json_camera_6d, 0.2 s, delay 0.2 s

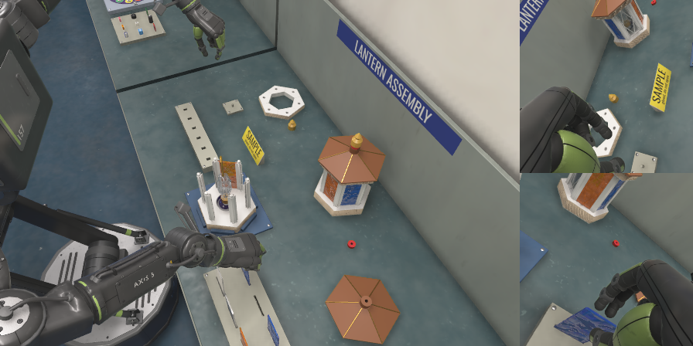R -37 203 917, 6 59 81, 91 -36 19, 18, tips 15 30 124, 24 64 125, 7 63 125, -10 41 66, -21 39 60. L -145 -354 1175, 0 61 79, -91 -33 25, 12, tips 15 -27 125, 15 -66 125, 6 -43 74, -10 -40 66, -22 -39 59. Base. Camera 1731, 0 -61 -80
{"right": {"position": [-0.037, 0.203, 0.917], "rotation": [-0.402, -0.726, 0.558, 0.914, -0.357, 0.193], "gripper": 0.018, "thumb": [0.015, 0.030, 0.124], "index": [0.024, 0.064, 0.125], "middle": [0.007, 0.063, 0.125], "ring": [-0.010, 0.041, 0.066], "little": [-0.021, 0.039, 0.060]}, "left": {"position": [-0.145, -0.354, 1.175], "rotation": [-0.412, 0.725, -0.551, -0.911, -0.325, 0.253], "gripper": 0.012, "thumb": [0.015, -0.027, 0.125], "index": [0.015, -0.066, 0.125], "middle": [0.006, -0.043, 0.074], "ring": [-0.010, -0.040, 0.066], "little": [-0.022, -0.039, 0.059]}, "base": [0.000, 0.000, 0.000]}

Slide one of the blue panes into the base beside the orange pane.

{"right": {"position": [-0.037, 0.203, 0.917], "rotation": [-0.402, -0.726, 0.558, 0.914, -0.357, 0.193], "gripper": 0.009, "thumb": [0.015, 0.035, 0.124], "index": [0.024, 0.059, 0.125], "middle": [0.007, 0.059, 0.125], "ring": [-0.010, 0.041, 0.065], "little": [-0.021, 0.039, 0.060]}, "left": {"position": [-0.145, -0.354, 1.174], "rotation": [-0.412, 0.725, -0.552, -0.911, -0.325, 0.253], "gripper": 0.012, "thumb": [0.016, -0.028, 0.125], "index": [0.015, -0.067, 0.125], "middle": [0.006, -0.043, 0.075], "ring": [-0.010, -0.040, 0.066], "little": [-0.021, -0.039, 0.059]}, "base": [0.000, 0.000, 0.000]}
